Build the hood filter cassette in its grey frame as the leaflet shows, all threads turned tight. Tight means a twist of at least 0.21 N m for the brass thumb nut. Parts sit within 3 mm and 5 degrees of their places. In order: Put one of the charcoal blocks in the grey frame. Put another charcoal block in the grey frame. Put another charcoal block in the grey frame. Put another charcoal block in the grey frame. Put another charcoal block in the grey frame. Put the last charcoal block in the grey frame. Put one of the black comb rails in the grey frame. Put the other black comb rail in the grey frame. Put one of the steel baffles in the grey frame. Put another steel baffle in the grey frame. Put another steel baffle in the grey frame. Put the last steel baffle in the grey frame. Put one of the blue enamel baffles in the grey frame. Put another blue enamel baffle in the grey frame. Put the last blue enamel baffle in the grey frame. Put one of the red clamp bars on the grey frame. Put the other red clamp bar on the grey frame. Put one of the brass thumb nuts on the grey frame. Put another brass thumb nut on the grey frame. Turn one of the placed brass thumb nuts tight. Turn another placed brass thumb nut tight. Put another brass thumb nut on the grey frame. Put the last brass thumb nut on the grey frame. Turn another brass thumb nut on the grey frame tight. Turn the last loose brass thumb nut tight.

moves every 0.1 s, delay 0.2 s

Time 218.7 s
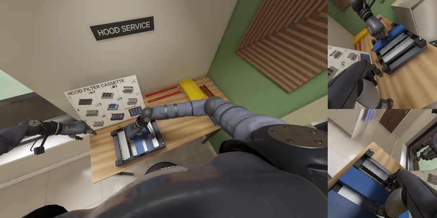C558 R459667302500600501408500461025t516518624i515572625m507545563r490542556l478542551e558604318 L394653299500600500408500461040t515491624i515416626m506456574r490460566l479461560e366563226 E482558

R500502500503499502500
R500504500503500501500
R501505500
R501504499
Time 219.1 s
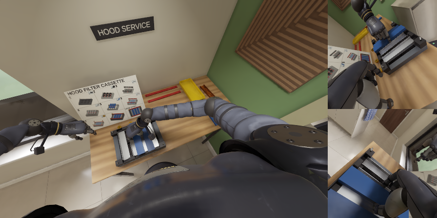C558 R459667302498600504408500460025t516518624i515572625m507545563r490542556l478542551e559604318 L394653299500600500408500461040t515491624i515416626m506456574r490460566l479461560e366563226 E482558

R501503499
R500503499499500500500
R500504500498500500500
R500505500498500499500
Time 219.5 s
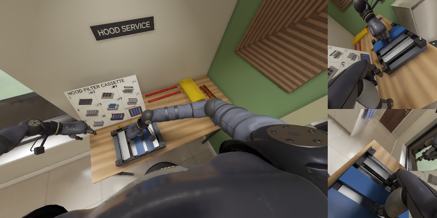C558 R459669302498600505408500461025t516518624i515572625m507545563r490542556l478542551e559605317 L394653299500600500408500461040t515491624i515416626m506456574r490460566l479461560e366563226 E482558

R500505501498500499500
R500504501
R499502500
R500501499
